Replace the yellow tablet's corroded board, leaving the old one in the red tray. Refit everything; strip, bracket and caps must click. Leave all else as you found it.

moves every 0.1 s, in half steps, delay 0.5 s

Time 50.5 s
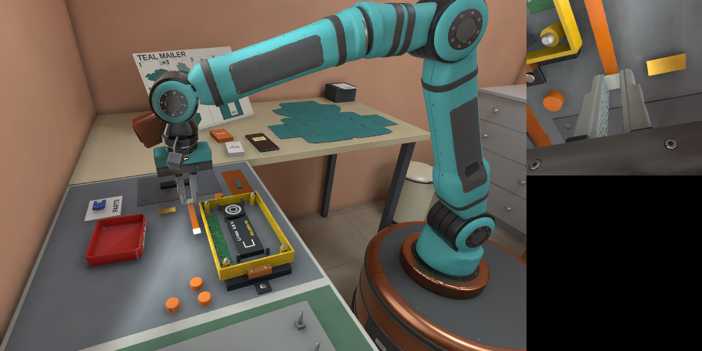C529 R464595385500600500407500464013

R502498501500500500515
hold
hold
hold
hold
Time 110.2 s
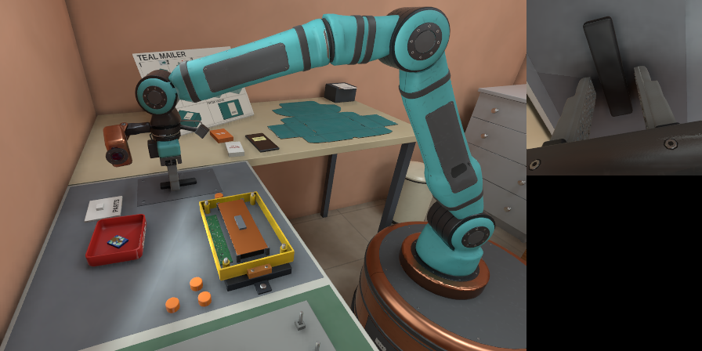C529 R448597408500600500535500406032

R520444485500516500500
R533428471499530502500
R543432459499538502500
R550448451500546500500
R553460448500548500500
R555468449500550500500
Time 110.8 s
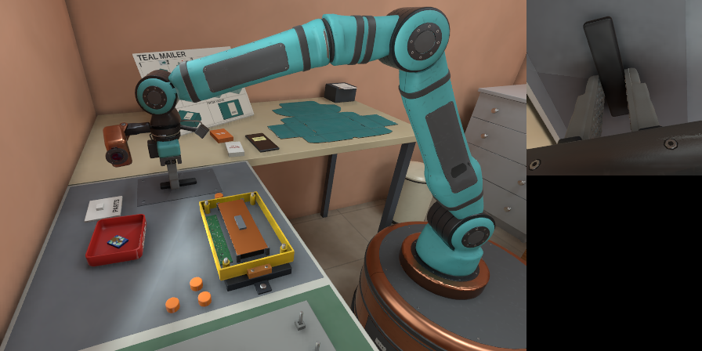C529 R448597408501600500535500406021

R555472449500550500500
R555478449500550500500
R552480450500552500500
R555484449500552500500
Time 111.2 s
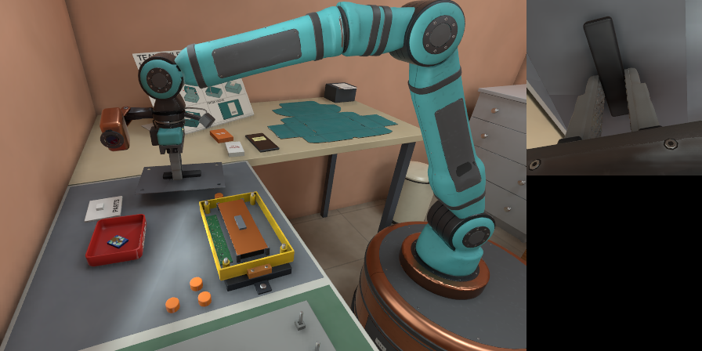C529 R454587403500600500517500401021

R555484449500550500500
R555486449500550500500
R553490448501550498500
R553490448501550498500
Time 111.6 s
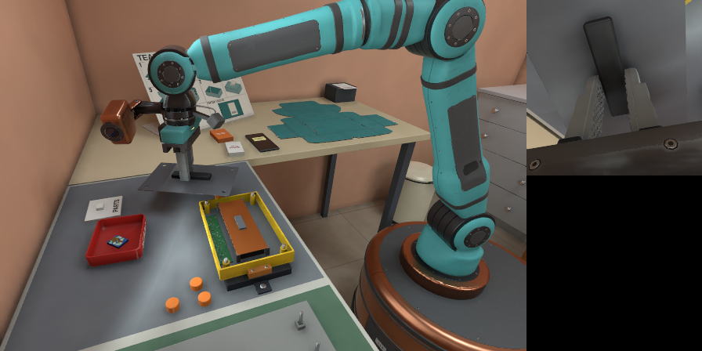C529 R462583395500600500489500401021

R555492449501550498500
R555494449500550500500
R555494449500550500500
R555498449500550500500
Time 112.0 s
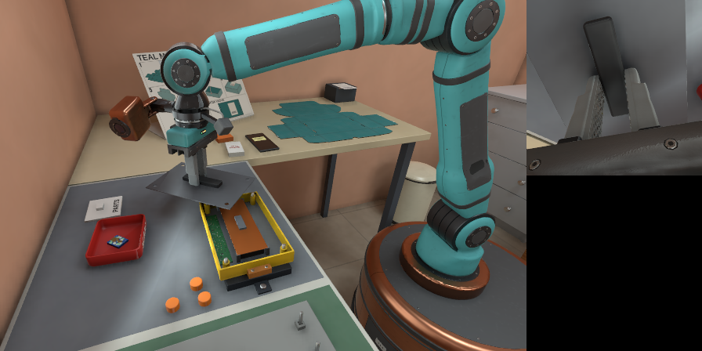C529 R471581386500600500462500407021

R553502448500552500500
R555504449500552500500
R554508451500550500500
R549516453500546500500
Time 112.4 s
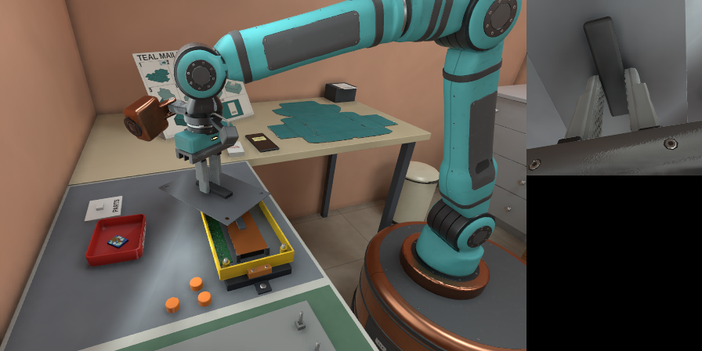C529 R479580378500600500438500421021

R543522459500540500500
R530516472500526500500
R519508487500514500500
R508500496
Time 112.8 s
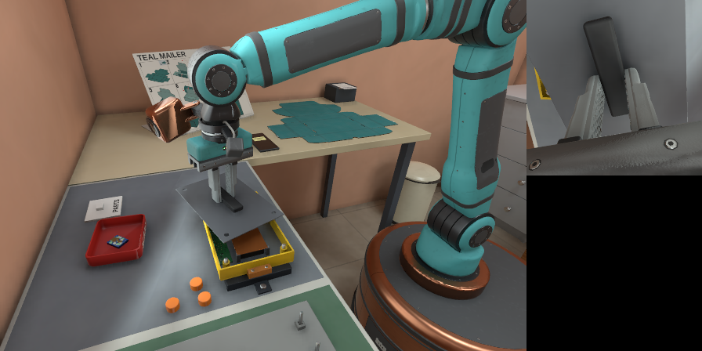C529 R487581370500600500419500442021

hold
hold
hold
R502502501
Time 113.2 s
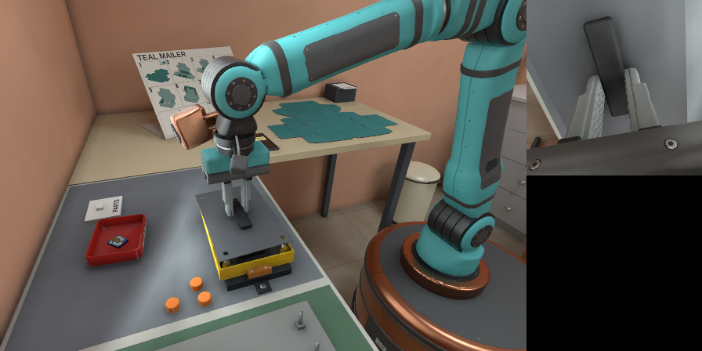C529 R494584363500600500407500462021

R502508501
R502514501
R502514501
hold
hold
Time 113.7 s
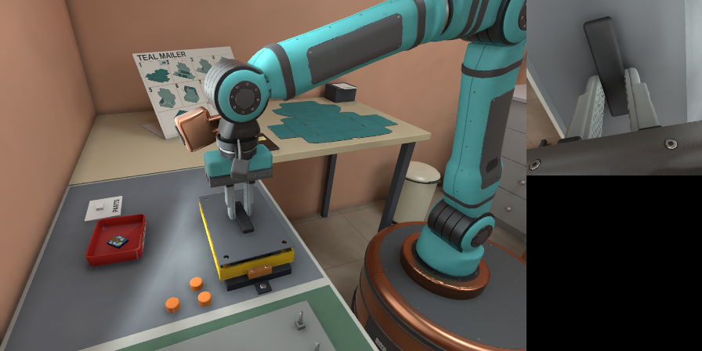C529 R495585362500600500407500464021

hold
hold
R502500501500500500517
hold
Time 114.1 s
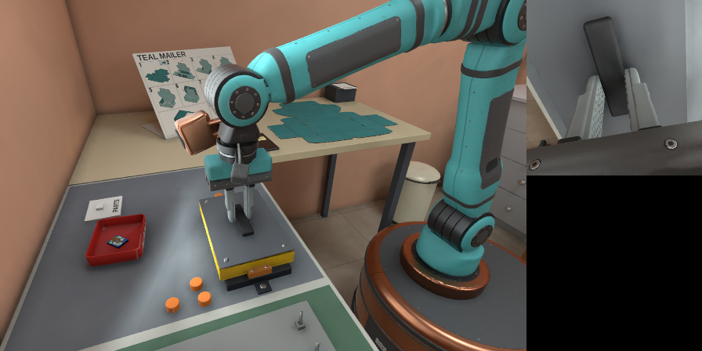C529 R495586362500600500407500464021

hold
hold
R502480501
R499452496
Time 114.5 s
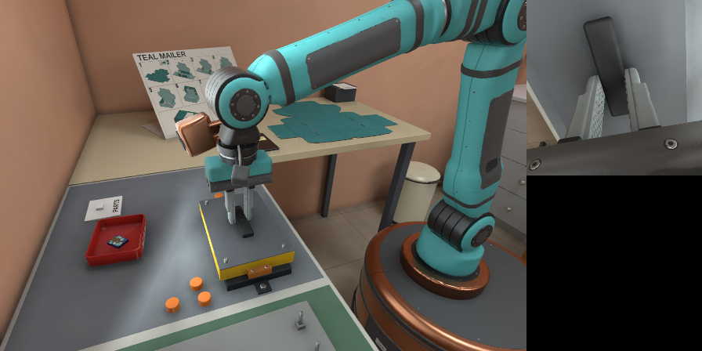C529 R495587362500600500407500464023

R492424480
R480406458
R466416430500500500497
R456442405
R446470389
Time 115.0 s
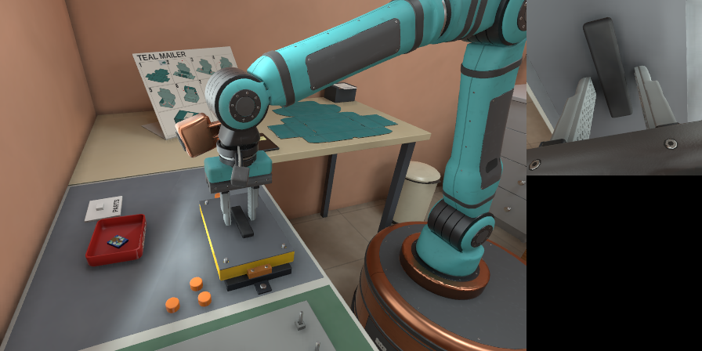C529 R494587362500600500407500464038

R441490379
R446512389
R458542412500500500500
R473574442
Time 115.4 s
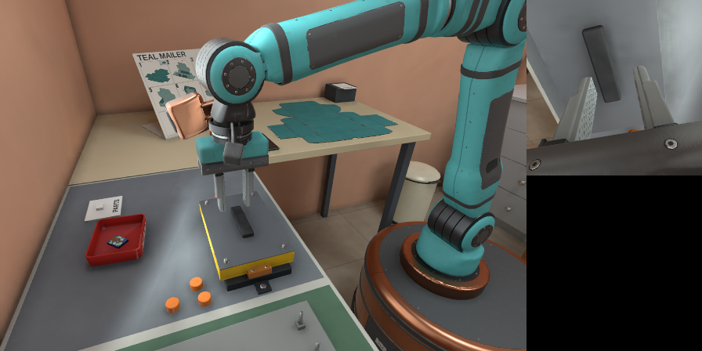C529 R492575357500600500407499464035

R485596468
R496598486
R499586496
R502562501
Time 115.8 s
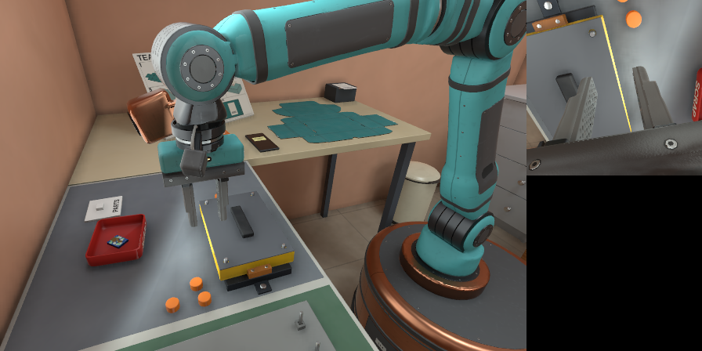C529 R483572339500600500407500464035

R502534501
hold
hold
hold
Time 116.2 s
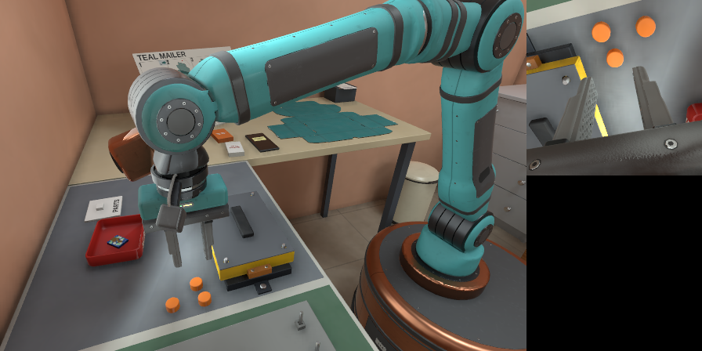C529 R479585331500600500407500464035

R502506501
R501514503
R501520503
R503518503
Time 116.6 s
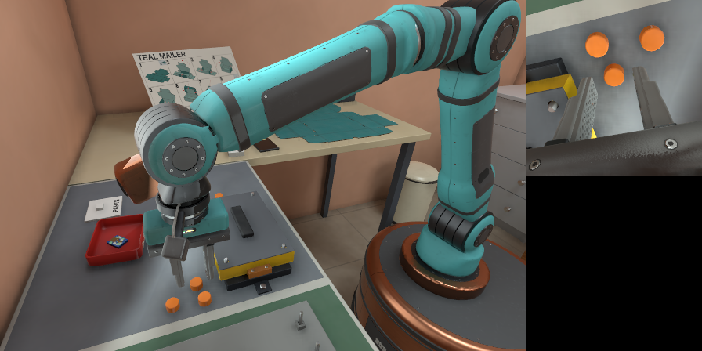C529 R479593331500600500407500464035

R504512501
hold
hold
hold
R502496501500500500465
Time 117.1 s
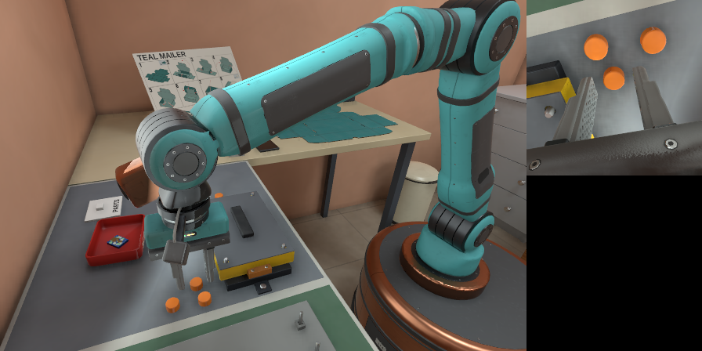C529 R479595331500600500407500464035

hold
hold
hold
hold
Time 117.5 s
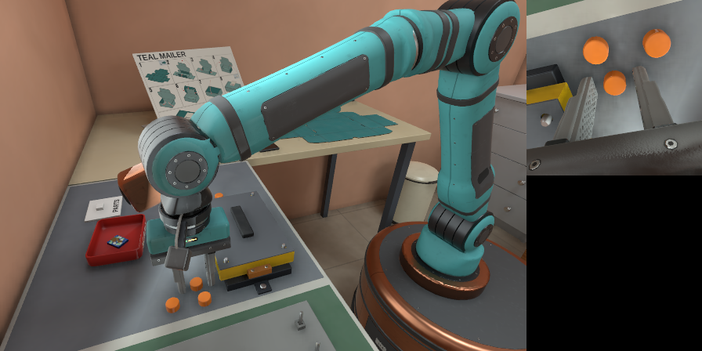C529 R479597331500600500407500464035

hold
R503464503
R507432504
R518392508
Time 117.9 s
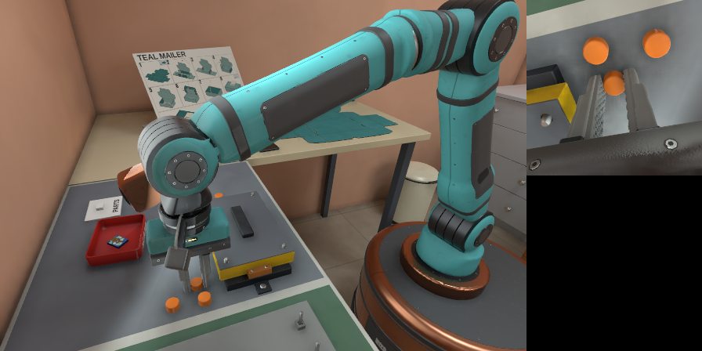C529 R479597331500600500407500464019

R534374513
R557372519
R577384528
R602412536
R618440544
R632472548
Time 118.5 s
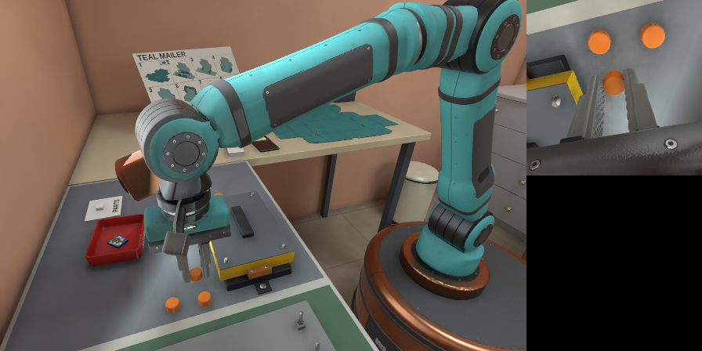C529 R480590332500600500407500464019

R632496548
R609538540
R579574528
R545592517
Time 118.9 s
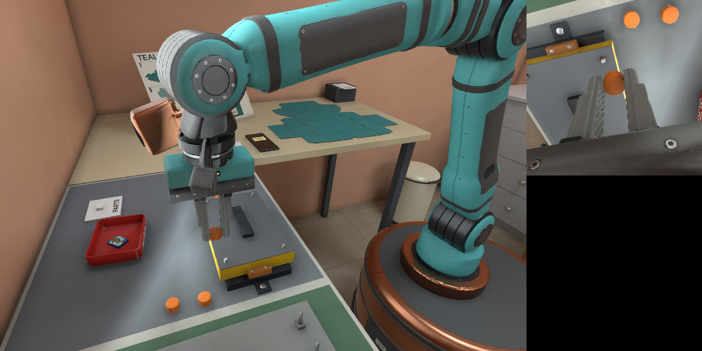C529 R490572335500600500407500464019

R523588508
R509564503
R504542501
R501522503
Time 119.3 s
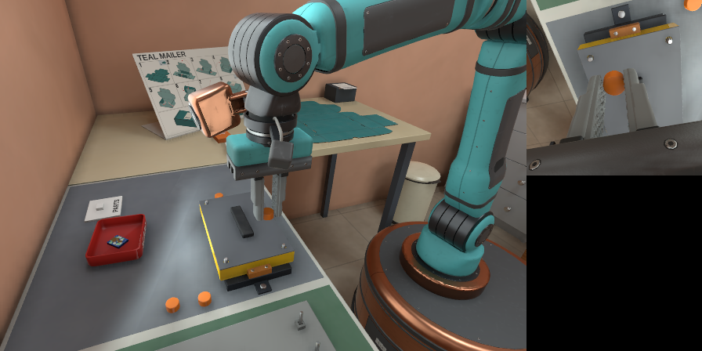C529 R510570343500600500407500464019

hold
hold
R502498501
hold
